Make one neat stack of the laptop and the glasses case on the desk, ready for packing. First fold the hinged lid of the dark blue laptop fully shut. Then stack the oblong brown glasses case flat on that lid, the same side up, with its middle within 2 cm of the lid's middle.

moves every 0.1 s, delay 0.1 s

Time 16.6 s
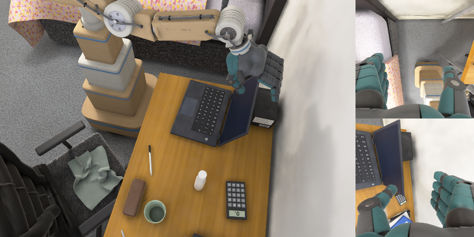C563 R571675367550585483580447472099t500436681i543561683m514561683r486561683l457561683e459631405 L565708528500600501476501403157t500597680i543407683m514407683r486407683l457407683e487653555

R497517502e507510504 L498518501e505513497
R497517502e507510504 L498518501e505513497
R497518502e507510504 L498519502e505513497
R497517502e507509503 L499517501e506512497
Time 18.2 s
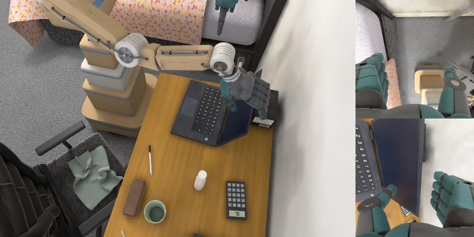C563 R571706367550585482580447473099t500436681i543561683m514561683r486561683l457561683e459666404 L565739528500600501476500403157t500597680i543407683m514407683r486407683l457407683e487688556

hold
hold
L499499501
R498502502
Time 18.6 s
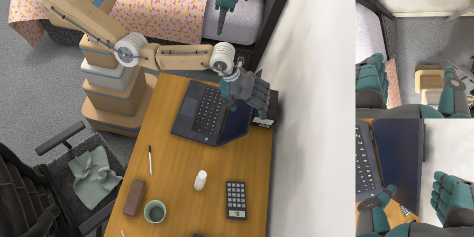C563 R571706367550585482580447473099t500436681i543561683m514561683r486561683l457561683e459666404 L565739528500600501476501403157t500597680i543407683m514407683r486407683l457407683e487688556

R499508501
R499517501
R497524502
R494526503
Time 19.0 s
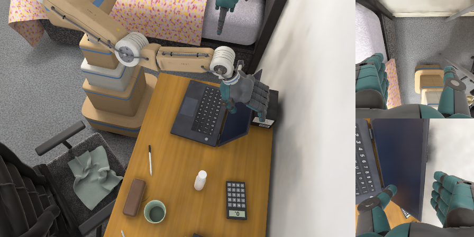C563 R572714367550585483580447473099t500436681i543561683m514561683r486561683l457561683e459668405 L565739528500600501476501403157t500597680i543407683m514407683r486407683l457407683e487688556

R494520502500500499500
R492511503
R487501505501500500500
R480494508
